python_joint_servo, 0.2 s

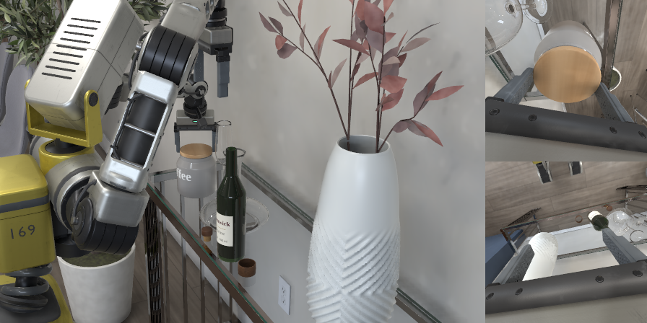R joints 158 2 -119 66 -21 104 -126, 341 3 1238, 0 0 -100, 0 100 0, 110. L joints 100 54 -116 48 -83 75 -119, 531 549 864, 7 16 -98, -92 38 0, 98. Torso joints 335. Camera -185 -1203 1627, 41 82 -39, 90 -44 1
right.servo_j([2.750, 0.038, -2.074, 1.151, -0.369, 1.808, -2.203])
right.gripper.move(0.110)
left.servo_j([1.739, 0.945, -2.026, 0.840, -1.441, 1.313, -2.084])
left.gripper.move(0.098)
torso.move(0.335)

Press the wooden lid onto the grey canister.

right.servo_j([2.750, 0.038, -2.074, 1.153, -0.369, 1.807, -2.203])
left.servo_j([1.741, 0.945, -2.027, 0.844, -1.442, 1.314, -2.080])
left.gripper.move(0.110)
